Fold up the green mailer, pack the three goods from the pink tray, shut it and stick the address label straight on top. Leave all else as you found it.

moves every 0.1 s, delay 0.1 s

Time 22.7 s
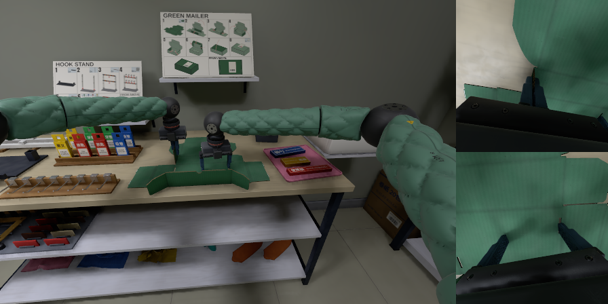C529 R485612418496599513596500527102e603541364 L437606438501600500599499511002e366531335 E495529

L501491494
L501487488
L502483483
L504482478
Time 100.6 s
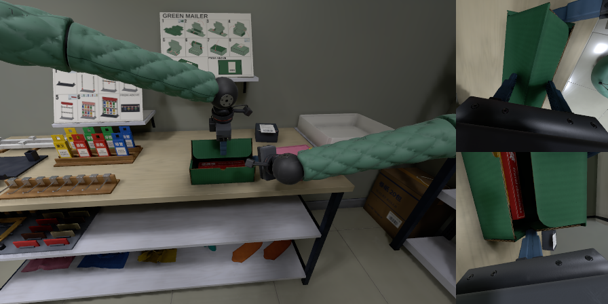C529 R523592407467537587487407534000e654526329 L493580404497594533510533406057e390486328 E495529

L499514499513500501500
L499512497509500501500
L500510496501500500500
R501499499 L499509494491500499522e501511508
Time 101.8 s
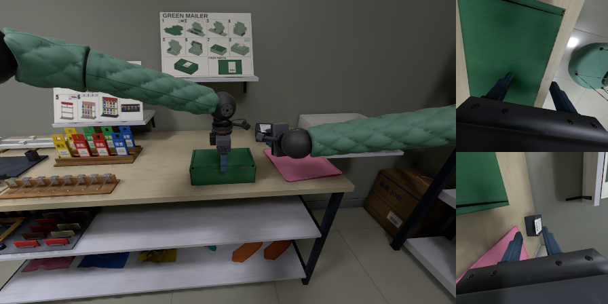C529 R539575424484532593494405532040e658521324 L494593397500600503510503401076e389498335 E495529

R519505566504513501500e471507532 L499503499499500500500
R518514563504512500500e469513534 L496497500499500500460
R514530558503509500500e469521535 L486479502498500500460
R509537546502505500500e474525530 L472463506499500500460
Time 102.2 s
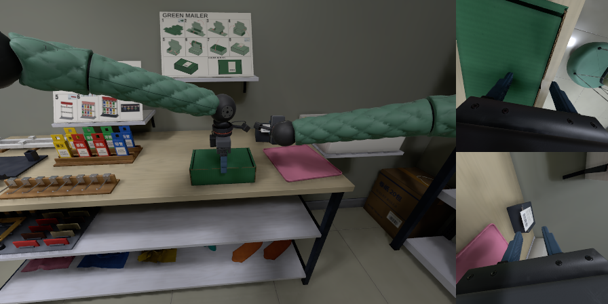C529 R547578452501527596500404527040e647523334 L493595397500600502510502401076e389499335 E495529

R503523523 L458465509500500499460
L448477512500500499464e469505486
L445486514e471508488
L444489516e473510489
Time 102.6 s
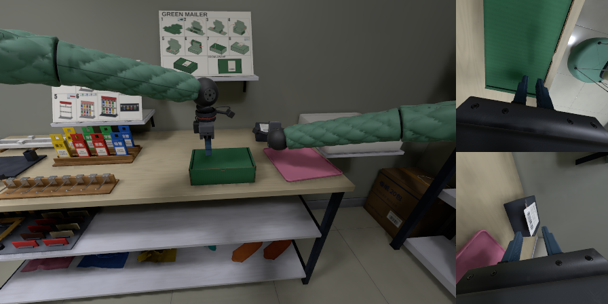C529 R549588464505526596501403526040e642528340 L478583400501600501510501401006e377496327 E495529

L443492517e474513490
L451493515e479512492
L472494508
L491497501500500501500
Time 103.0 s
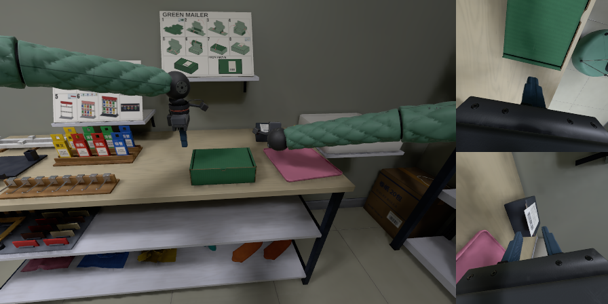C529 R550588465505526596501403526040e642529341 L457580407501600500510500401000e365499320 E495529

hold
hold
hold
hold
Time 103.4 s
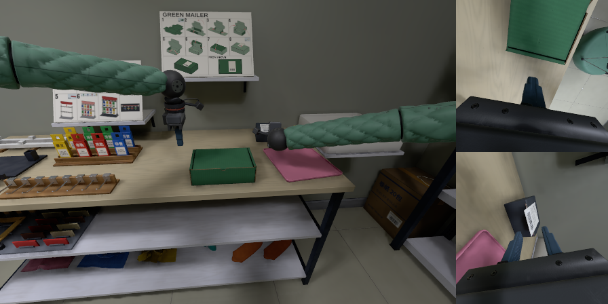C529 R550588464505526596501403526040e642529340 L453579408500600500510500401000e364499319 E495529

R498499500 L499499500
R498499502 L499500501
hold
R499499500
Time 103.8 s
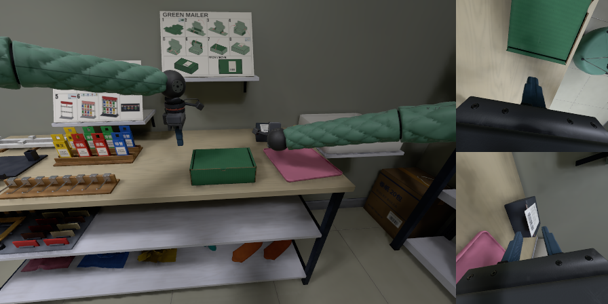C529 R549589465505526596501403526040e642529341 L453579408500600500510500401000e364499320 E495529

hold
hold
R500502513 L499499499
R502507527500501500497
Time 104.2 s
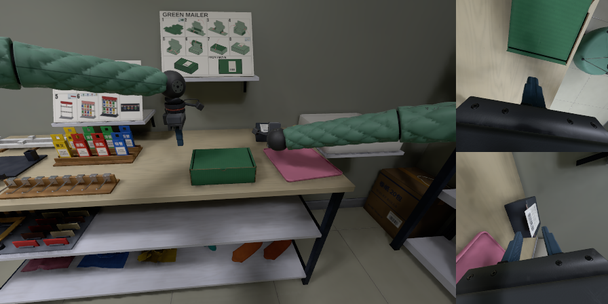C529 R549589465505526596501403526040e642529341 L453579408500600500510500401000e364499320 E495529

R502507532e479510518
R501503527e481506515
R500498517500499500484e486505511
R500498506e490504508
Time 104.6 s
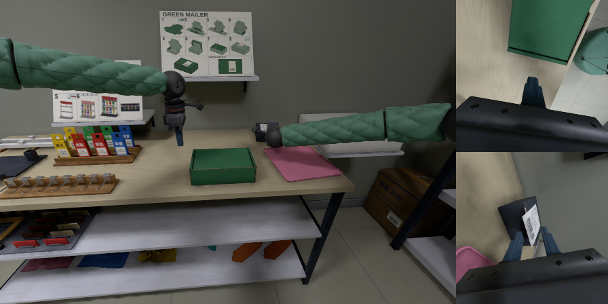C529 R550592477506526596502403526037e636531345 L453580408500600500510500401000e364500319 E495529

R500498501
hold
hold
R500498499500501500478
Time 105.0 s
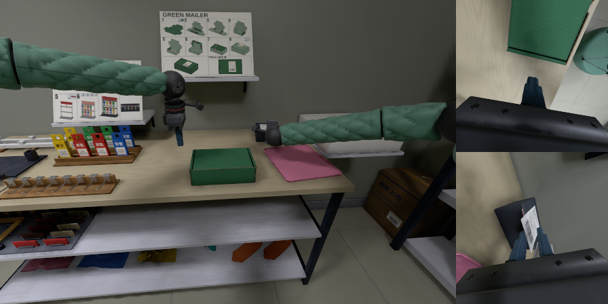C529 R550592479505526596502403526022e635531346 L453580408500600500510500401000e364499320 E495529

hold
hold
R499498499
R499498499
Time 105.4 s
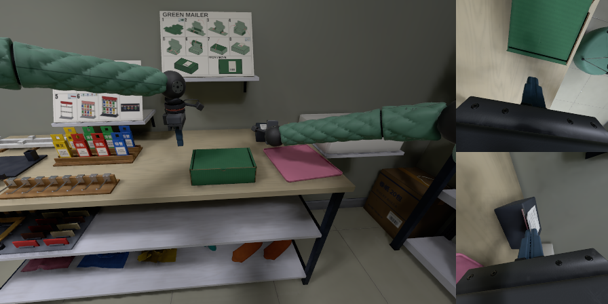C529 R550592479506526596502404526000e635531346 L453580408500600500510500401000e364500319 E495529

R499494499
R499489499
R499482498
R499475497
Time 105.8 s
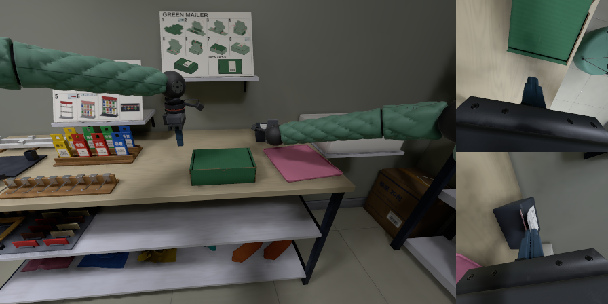C529 R550590479506526596502404526000e635530346 L453580408500600500510500401000e364499319 E495529

R499469494e498488498
R499469490e498485497
R498469483
R498475479
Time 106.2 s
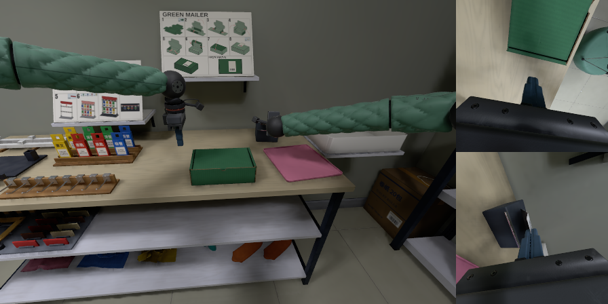C529 R550579477506526596502403526000e637524343 L453580408500600500510500401000e364499319 E495529

R498486484
hold
hold
hold
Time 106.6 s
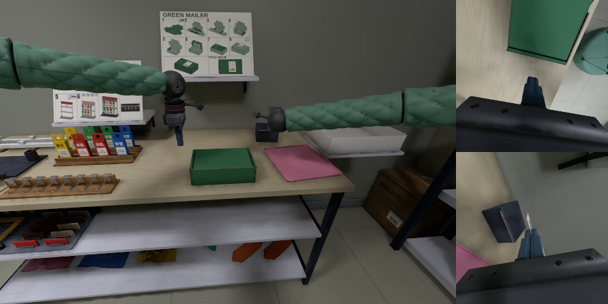C529 R550573472506526596502403526000e639521340 L452579408500600500510500401000e364500320 E495529

hold
hold
R500496498
hold
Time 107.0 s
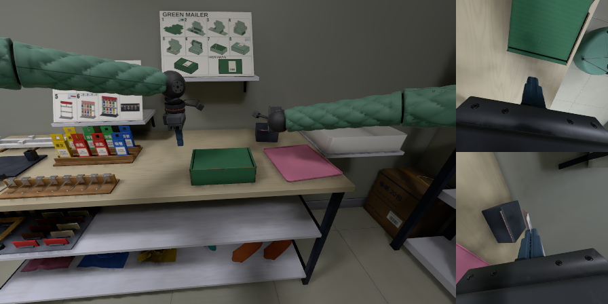C529 R550573472506526596502404526000e640521340 L453580408500600500510500401000e364499319 E495529

hold
hold
R495498471501498500500e507501495
R490497443501497500500e518499485
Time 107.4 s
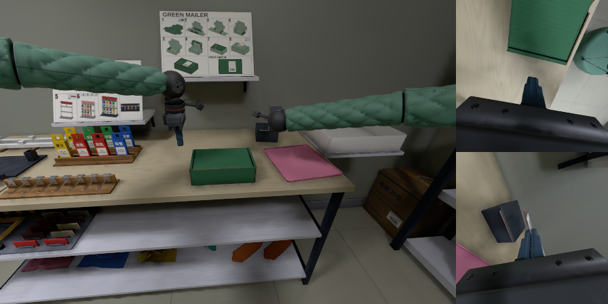C529 R550573472506526596502404526000e640521340 L452580408500600500510500401000e364500320 E495529

R486496430500497500500e518500484
R481498432500497499500e512500489
R476501434500497499500e507500494
R473502436500497500500e503500498
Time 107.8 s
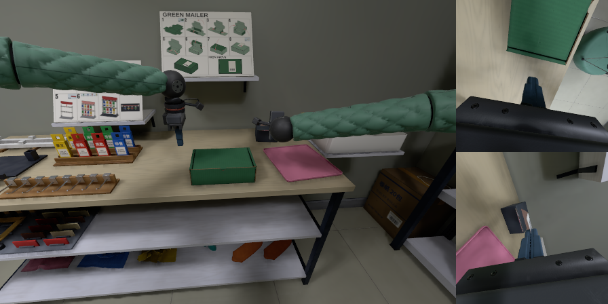C529 R545572447502525597501403525000e648520333 L452579408500600500510500401000e364499320 E495529

R471502436500497500500e499500501
R469502438500497500500e492498506
R459502444500497500500e479495517
R449501456500497500500e465493529
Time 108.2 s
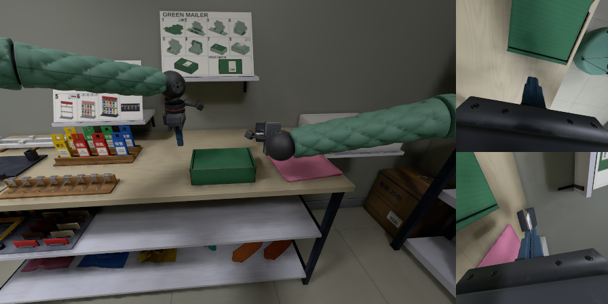C529 R534573420498525597499403525000e649518331 L452579409500600500510500401000e364500320 E495529

R438502469499497500500e450493538
R434502482499497500500e442494540
R431501489500497500500e436496540
R436500492500497500500e439499535
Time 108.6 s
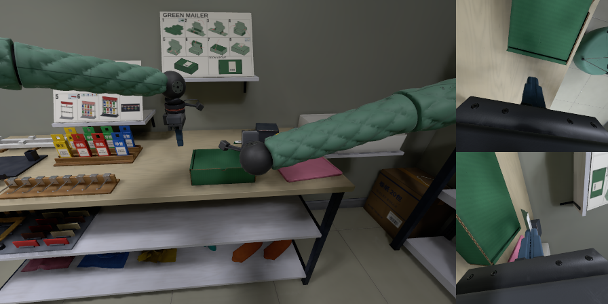C529 R514575407494526596499403526000e631515344 L452580409500600500510500401000e364500320 E495529

R460499495e461501521
R485498496
hold
hold
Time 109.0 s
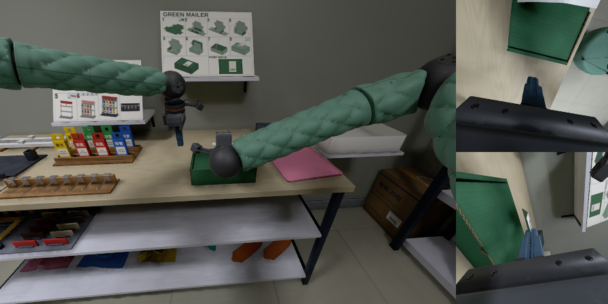C529 R493575403491526596498403526000e615513352 L453580408500600500510500401000e365500320 E495529

R501499500
hold
R500500500
R501500501
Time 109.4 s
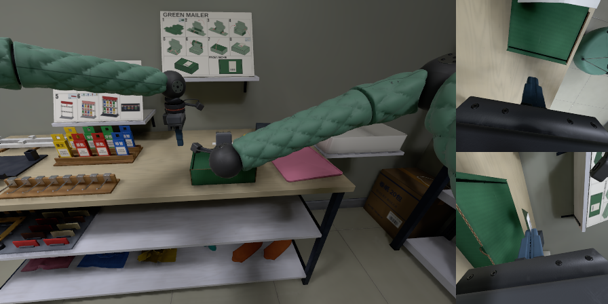C529 R493575404491526596498403526000e615513352 L453580408500600500510500401000e365500320 E495529

hold
hold
hold
R500506499 L514501503
